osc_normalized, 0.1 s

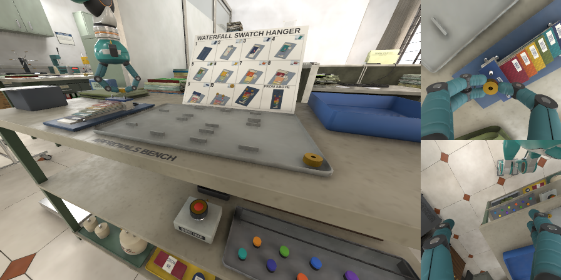R 286 -240 256, 0 -1 -100, 0 100 -1, 126, tips 0 -75 146, 12 74 147, -12 74 147. L 335 620 64, 0 -1 -100, -96 29 -1, 16, tips 0 19 129, 12 -14 131, -12 -15 130. Base. Camera 161 61 137, 66 60 -45, 67 -74 0

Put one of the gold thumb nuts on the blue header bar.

[0.000, 0.000, 0.000, 0.000, 0.000, 0.000, -1.00, 0.000, 0.000, 0.000, 0.000, 0.000, 0.000, 0.000, 0.000, 0.000, -0.008, -0.023, -0.010, 0.000, 0.000, 0.000, 0.98, 0.000, 0.000, 0.000, 0.000, 0.000, 0.000, 0.000, 0.000, 0.000, 0.000, 0.000, 0.000]
